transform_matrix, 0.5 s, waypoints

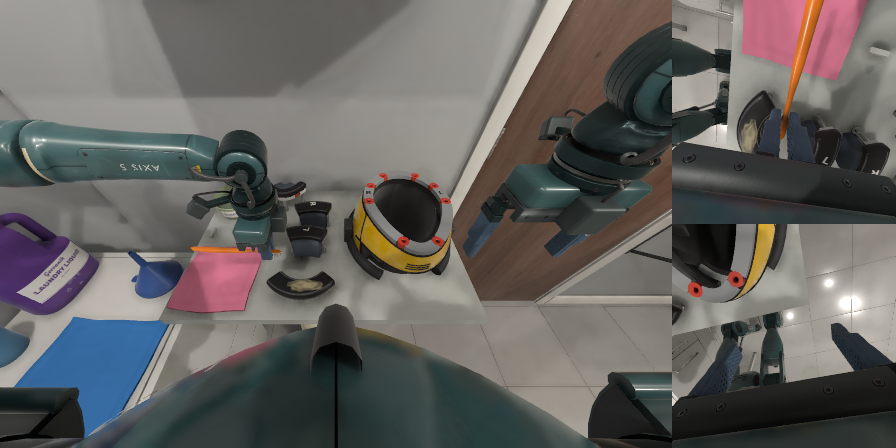R 302 -252 225, 0 0 -100, 0 -100 0, 110. L 380 139 108, 1 7 -100, 100 -1 1, 10. Base. Head 0 47. Camera 109 0 478, 68 0 -73, 0 -100 0
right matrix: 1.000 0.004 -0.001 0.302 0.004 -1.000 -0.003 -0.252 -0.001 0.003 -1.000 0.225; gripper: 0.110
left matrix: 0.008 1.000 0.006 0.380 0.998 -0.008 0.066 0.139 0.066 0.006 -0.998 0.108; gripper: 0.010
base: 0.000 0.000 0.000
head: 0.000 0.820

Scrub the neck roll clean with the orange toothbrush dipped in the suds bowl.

left matrix: 0.014 1.000 0.000 0.340 1.000 -0.014 0.001 0.111 0.001 0.000 -1.000 0.073; gripper: 0.000
